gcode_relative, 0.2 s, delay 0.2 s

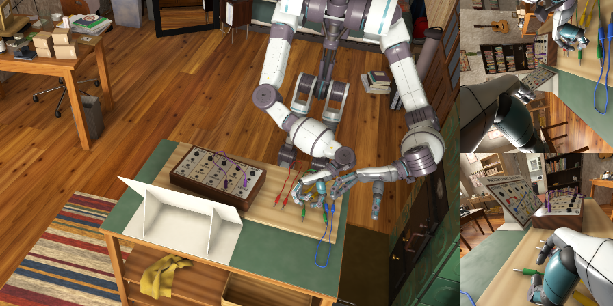R 734 130 834, 66 10 -74, 14 -99 0, 11, tips 24 36 133, 26 81 135, 9 54 93. L 869 289 1060, 83 -20 -53, 23 97 0, 119, tips 21 14 152, 30 -130 154, 6 -130 154. Base. Camera 1869 211 2044, -71 -26 -66, -38 92 4

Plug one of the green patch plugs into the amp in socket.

T1 G91 G1 X4.5 Y-0.8 Z-2.9 A0.0 B0.0 C0.0 S11.6
